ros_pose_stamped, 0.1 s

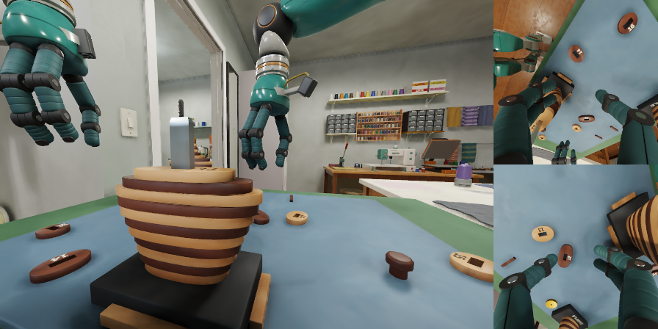R 508 -44 1015, -1 2 -100, -72 70 2, 54, tips 0 -36 146, 12 35 146, -12 35 147. L 422 233 1056, 2 -16 -99, 94 33 -3, 59, tips 0 39 145, 12 -37 147, -12 -37 146. Base. Head 0 5. Camera 195 0 1034, 100 0 -9, 0 -100 0
right_pose: {position: {x: 0.5084, y: -0.0440, z: 1.0152}, orientation: {x: 0.390, y: -0.921, z: -0.011, w: 0.001}}
right_gripper: {position: 0.0542}
right_thumb: {thumb_x: 0.0000, thumb_y: -0.0362, thumb_z: 0.1457}
right_index: {index_x: 0.0115, index_y: 0.0349, index_z: 0.1464}
right_middle: {middle_x: -0.0115, middle_y: 0.0353, middle_z: 0.1468}
left_pose: {position: {x: 0.4222, y: 0.2330, z: 1.0564}, orientation: {x: 0.574, y: 0.815, z: -0.058, w: 0.054}}
left_gripper: {position: 0.0591}
left_thumb: {thumb_x: 0.0000, thumb_y: 0.0388, thumb_z: 0.1454}
left_index: {index_x: 0.0115, index_y: -0.0375, index_z: 0.1471}
left_middle: {middle_x: -0.0115, middle_y: -0.0374, middle_z: 0.1465}
base: {forward: 0.0000, left: 0.0000, turn_left: 0.000}
head: {pan: 0.000, tilt: 0.087}

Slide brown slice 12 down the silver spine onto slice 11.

right_pose: {position: {x: 0.5531, y: -0.0315, z: 0.9678}, orientation: {x: 0.298, y: -0.954, z: -0.008, w: -0.001}}
right_gripper: {position: 0.0539}
right_thumb: {thumb_x: 0.0000, thumb_y: -0.0360, thumb_z: 0.1456}
right_index: {index_x: 0.0115, index_y: 0.0346, index_z: 0.1463}
right_middle: {middle_x: -0.0115, middle_y: 0.0350, middle_z: 0.1468}
left_pose: {position: {x: 0.4224, y: 0.2335, z: 1.0563}, orientation: {x: 0.574, y: 0.815, z: -0.059, w: 0.054}}
left_gripper: {position: 0.0597}
left_thumb: {thumb_x: 0.0000, thumb_y: 0.0392, thumb_z: 0.1454}
left_index: {index_x: 0.0115, index_y: -0.0380, index_z: 0.1471}
left_middle: {middle_x: -0.0115, middle_y: -0.0378, middle_z: 0.1462}
base: {forward: 0.0000, left: 0.0001, turn_left: 0.000}
head: {pan: 0.000, tilt: 0.090}
